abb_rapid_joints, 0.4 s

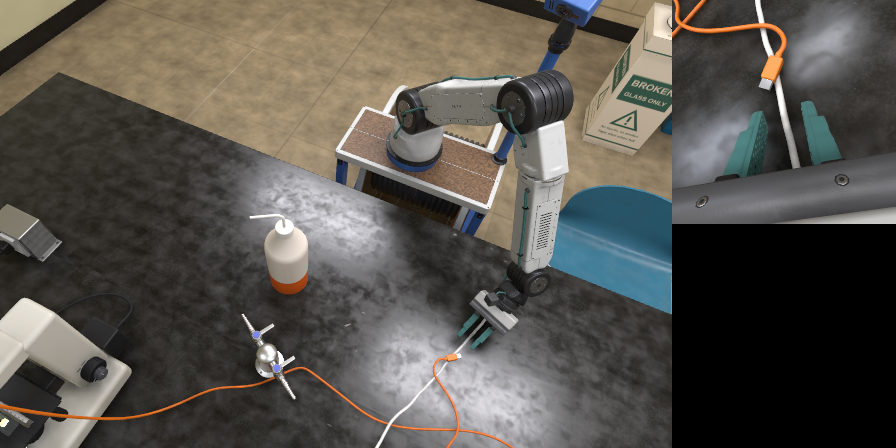R joints -50 43 112 97 -46 146, 741 318 787, 68 -30 -67, -41 -91 -1, 33. Camera 1267 132 1910, -51 -20 -83, -43 90 4
MoveAbsJ [-49.5,42.9,111.7,97.3,-45.9,146.3], vmax, fine, tool0;
g_MoveTo 33.1;

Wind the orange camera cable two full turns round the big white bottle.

MoveAbsJ [-49.5,44.3,111.3,96.6,-45.9,146.8], vmax, fine, tool0;
g_MoveTo 0.0;
